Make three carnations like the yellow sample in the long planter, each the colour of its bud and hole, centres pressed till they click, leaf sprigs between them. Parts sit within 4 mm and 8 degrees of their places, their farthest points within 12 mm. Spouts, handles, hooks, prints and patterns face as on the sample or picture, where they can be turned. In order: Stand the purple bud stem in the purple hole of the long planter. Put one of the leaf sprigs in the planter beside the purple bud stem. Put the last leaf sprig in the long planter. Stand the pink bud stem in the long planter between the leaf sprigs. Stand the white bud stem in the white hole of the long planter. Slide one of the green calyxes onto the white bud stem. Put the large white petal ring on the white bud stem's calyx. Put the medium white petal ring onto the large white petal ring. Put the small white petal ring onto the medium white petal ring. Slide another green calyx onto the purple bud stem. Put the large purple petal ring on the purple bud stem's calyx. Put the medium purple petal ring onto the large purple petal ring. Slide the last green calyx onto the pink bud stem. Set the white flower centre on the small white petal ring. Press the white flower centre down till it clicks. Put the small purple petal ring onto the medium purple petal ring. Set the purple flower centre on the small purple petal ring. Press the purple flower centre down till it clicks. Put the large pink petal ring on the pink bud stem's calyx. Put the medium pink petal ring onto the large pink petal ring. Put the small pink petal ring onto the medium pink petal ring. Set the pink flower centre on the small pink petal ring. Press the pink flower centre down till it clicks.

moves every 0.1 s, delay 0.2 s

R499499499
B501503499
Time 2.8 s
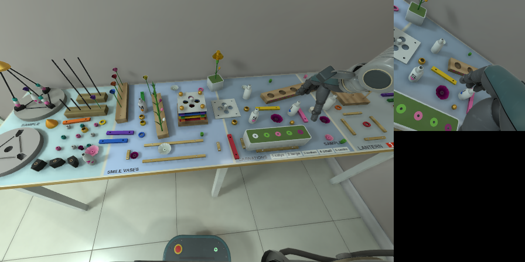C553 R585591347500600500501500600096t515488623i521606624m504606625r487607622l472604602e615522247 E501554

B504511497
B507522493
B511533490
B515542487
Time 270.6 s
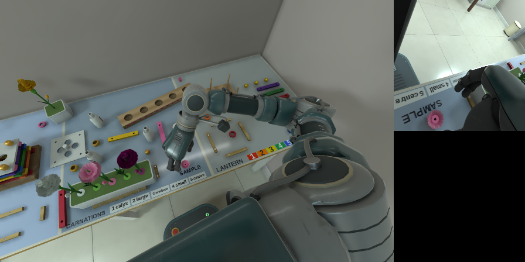C559 R485633301500600500446500416058t515509625i524584626m507582626r491540566l479539560e574592313 E474560

R499522498t500503500i500496500m500494500
R500513499t500504500i500495500m500494500
R500507499i500494500m500494500
Rt500504500i500494500m500494500
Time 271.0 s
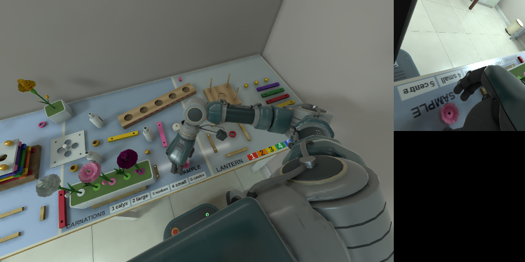C559 R485645301500600500446500416050t515513625i524579626m507575626r491540566l479539560e574595311 E474560

Rt500505500i500494500m500494500
Rt500505500i500493500m500494500
Rt500505500i500493500m500494500
Rt500506499i500493499m500494499
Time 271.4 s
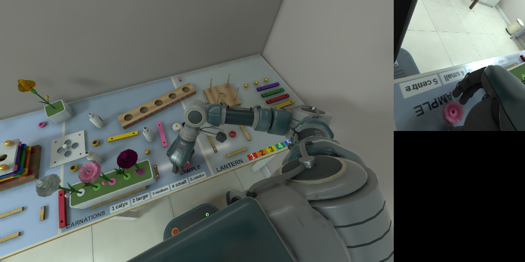C559 R485646301500600500446500416035t515518625i524571626m507567626r491540566l479539560e574595310 E474560

Rt500501499i500493499m500499499
Ri500494500m500499499
Rt500504500i499500500m500497499
R499498499t500509499i499500499m500496499r500501498l500500498
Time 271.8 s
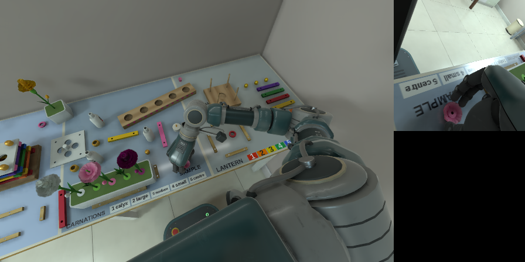C559 R485646301500600500446500416030t515519624i524563626m507564626r491540566l479539560e574595310 E474560

R499489499t501508499r500500497
R498479500i500498499l500500497
R488471509500503500500r499500497
R477467520500505500500m499496499l500500498
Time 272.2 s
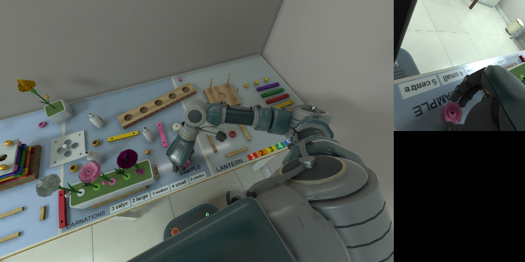C559 R485643301500600500446500416029t515521624i524565625m507564626r491540564l479539558e574594312 E474560

R467469526500506500500
R462473526500506500500t499506500r500501498l500501499
R459473522500506500500
R459471517501506501500
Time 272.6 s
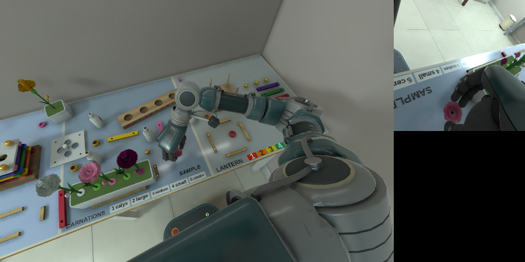C559 R474630310499600500440499420029t516520624i524565625m506564626r490540562l479540556e561593319 E474560

R459468511501506501500t500507499m500496498l500500499
R460465505501505501500
R461462498501506500500
R463461492500506500500r500501499
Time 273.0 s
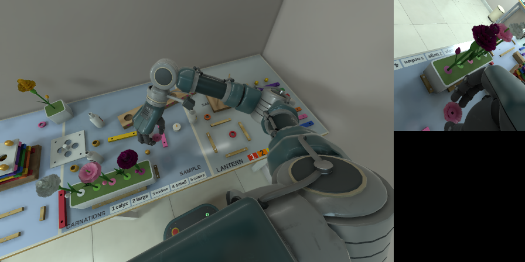C559 R456617317499600500433499426029t515520625i524565625m506564626r490541561l478540555e544590326 E474560

R465462485500505501500
R466464479501505501500m500495499
R468467472
R470471465
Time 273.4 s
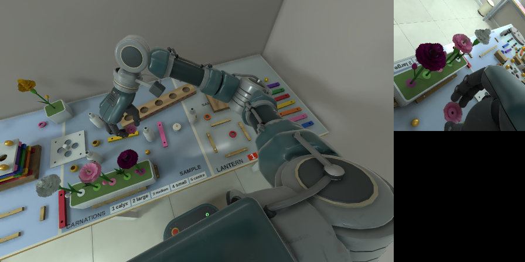C559 R441600314498600500427499431029t515521625i524565625m506564625r490542560l478540554e527584331 E474560

R473477459r500500499l501500499
R477484454
R481494451e471495494
R485501453
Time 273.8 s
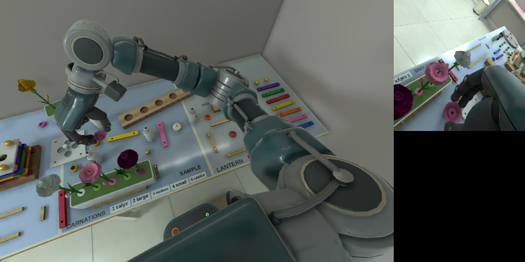C559 R427588296498600501426499433029t515520625i524565625m506564626r490542559l479540554e511579331 E474560

R492504470
R497504489
R500502499
hold
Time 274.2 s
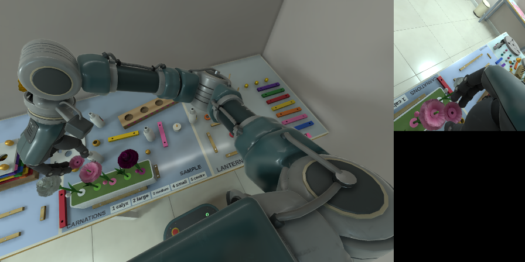C559 R423589283498600501426499432029t515520625i524565625m506564626r490542559l479540553e505579329 E474560

hold
hold
R503506495502500501500
R506512491503500502500
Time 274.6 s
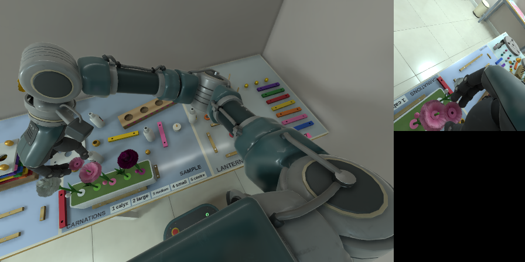C559 R423589283498600500426499433029t515520625i524565625m506564626r490542559l479540553e505579329 E474560

R505513493503500501500
R501511497
R499510499
R499510499
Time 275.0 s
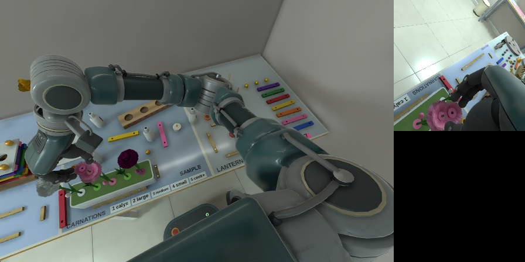C559 R424594281496600504426500433029t515520625i524565625m506564626r490542559l479540553e507582328 E474560

hold
hold
R500500498
hold
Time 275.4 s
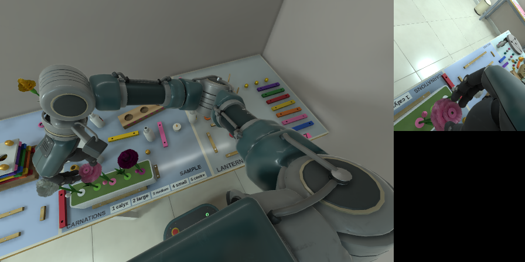C559 R424597281496600504426500432029t515520625i524565625m506564626r490542559l479540553e508583328 E474560

Rt500506499m500496498
R499501499t500502500i500499500m500499500
R499503499t500499500i500501500m500501500
R500503499t500499500i500502500m500501500
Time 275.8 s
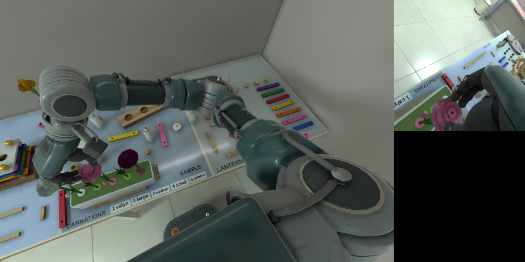C559 R424597281496600504426500433029t515520625i524565625m506564626r490542559l479540553e508584328 E474560

R500502499t500498500i500502500m500502500
Rt500498500i500503500m500503500
Rt500495500i500507500m500507500r500500501l500500501
R499498498t500492499i500512500m500514499r500500502l500499503
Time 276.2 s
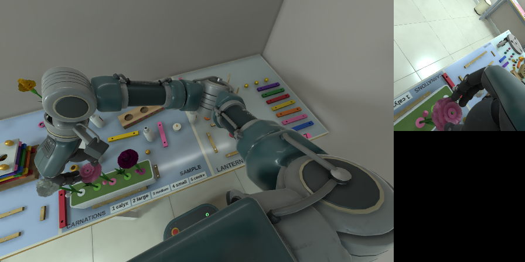C559 R424598281496600504426500433033t515518625i524566625m506566626r490542559l479540553e508584327 E474560

R500495498t500495499r500500503l500499504
R500490499t500499499m500507499r500501503l500499504
R500486501500502500500t500502500r500500502
R500483512500508500500r500500502
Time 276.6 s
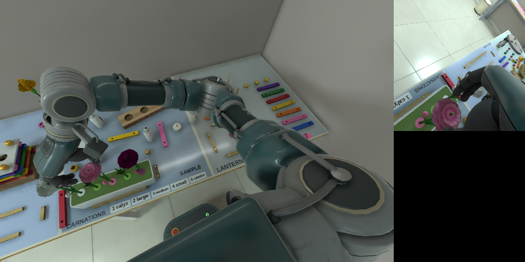C559 R424597281496600504426500432052t515512624i524578625m506579625r490542562l479539557e507583328 E474560

R500483524500515500500l501500501
R501488533500519500500r500500502
R502494536500519500500r500499501l500500501
R503499537500519500500r500499501l500500501
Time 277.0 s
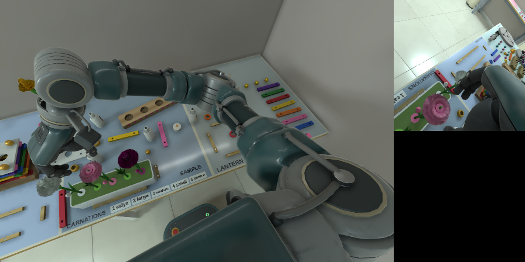C559 R425589291497600504415500448050t515514624i524579625m506579625r490542564l479539559e511579331 E474560

R503501537500519500500r500499501
R504503537500519500500
R505504536500519500500r500499501
R506506536500519500500
